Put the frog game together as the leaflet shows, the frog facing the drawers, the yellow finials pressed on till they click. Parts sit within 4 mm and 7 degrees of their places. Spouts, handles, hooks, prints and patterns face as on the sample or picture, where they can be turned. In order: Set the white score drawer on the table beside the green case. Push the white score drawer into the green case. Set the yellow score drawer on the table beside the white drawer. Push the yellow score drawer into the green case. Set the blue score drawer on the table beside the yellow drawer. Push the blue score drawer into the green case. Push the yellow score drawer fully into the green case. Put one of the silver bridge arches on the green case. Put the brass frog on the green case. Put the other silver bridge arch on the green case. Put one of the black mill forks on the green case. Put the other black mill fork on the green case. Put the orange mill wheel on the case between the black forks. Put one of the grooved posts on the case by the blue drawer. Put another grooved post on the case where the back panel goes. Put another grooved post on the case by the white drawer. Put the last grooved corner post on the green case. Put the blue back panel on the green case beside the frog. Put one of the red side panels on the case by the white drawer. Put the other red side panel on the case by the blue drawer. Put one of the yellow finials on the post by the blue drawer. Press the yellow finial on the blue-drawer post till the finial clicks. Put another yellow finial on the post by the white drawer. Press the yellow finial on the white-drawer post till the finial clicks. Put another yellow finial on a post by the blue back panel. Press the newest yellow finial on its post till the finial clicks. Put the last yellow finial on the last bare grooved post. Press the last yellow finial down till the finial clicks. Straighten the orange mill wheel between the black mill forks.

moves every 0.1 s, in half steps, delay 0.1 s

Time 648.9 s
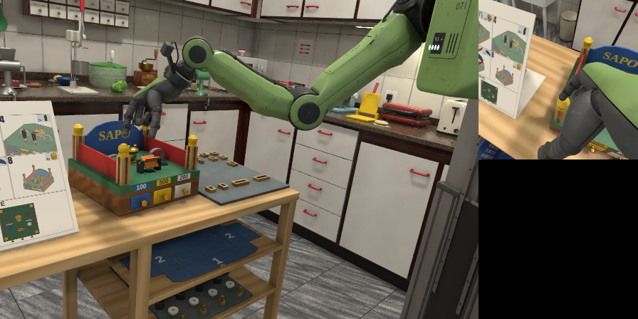C517 R449553455490589455421521557051t515501624i515592625m507544574r490540565e542532476

R514474403487490492500
R516476403487488494500
R519480402489488492500
R522482406489488492500
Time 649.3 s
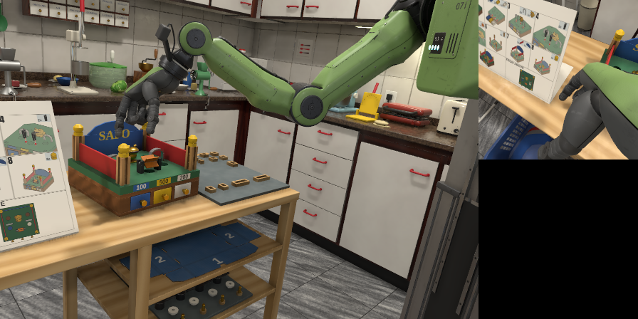C517 R452547434499584446418530549051t515501624i515592625m507544574r490540565e541528464

R523486412491488493500
R524494421491488495500
R524500432493490495500
R520502444495492495500
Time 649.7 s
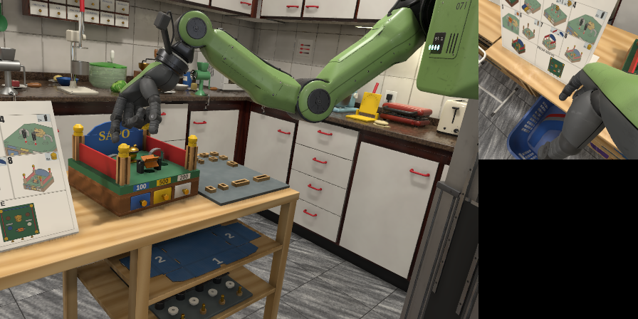C517 R458544415508580440416538539051t515501624i515592625m507544574r490540565e541525454

R515498455495494497500
R510500474
R505500491
R502500500500500500500
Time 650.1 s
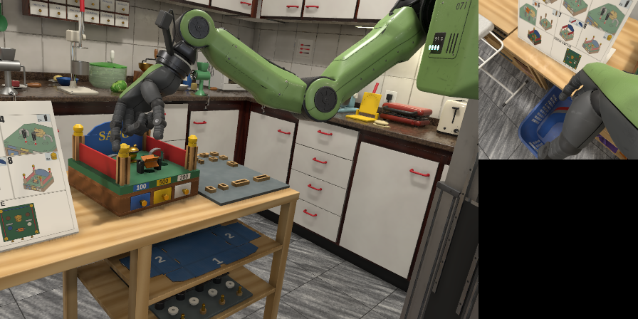C517 R461544406513578438415541534051t515501624i515592625m507544574r490540565e542524449

hold
hold
hold
hold
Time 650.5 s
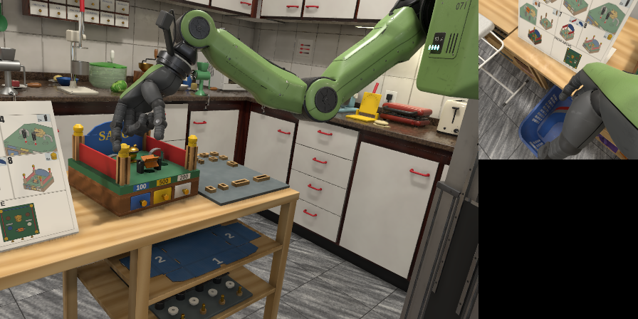C517 R461544406513578438415541534051t515501624i515592625m507544574r490540565e542524449

hold
hold
hold
hold
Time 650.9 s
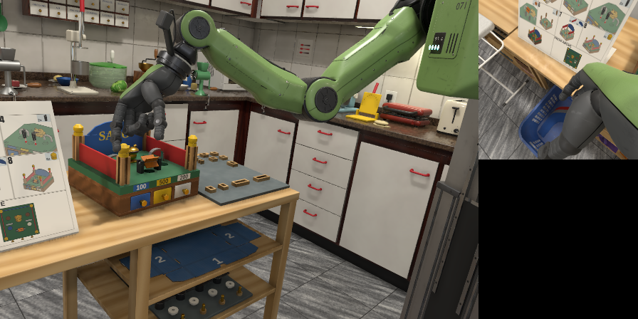C517 R461544406513578438415541534051t515501624i515592625m507544574r490540565e542524449

done
